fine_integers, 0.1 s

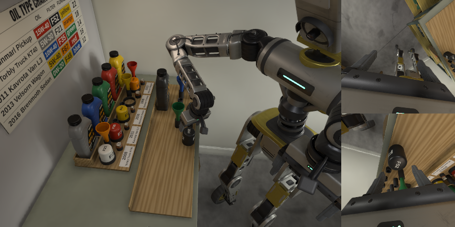R 290 -245 111, -1 -33 -94, 100 -4 0, 72. L 333 216 354, 0 0 -100, 0 -100 0, 110. Base. Camera 690 278 812, -36 -62 -69, -86 50 0
29012,-24548,11142,20814,19940,-3573,7228,33298,21614,35413,31415,0,7,11000,0,0,0

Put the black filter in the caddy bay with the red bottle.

29086,-24515,10992,20846,19944,-3565,7228,33299,21623,35406,31413,5,3,11000,0,-1,-2
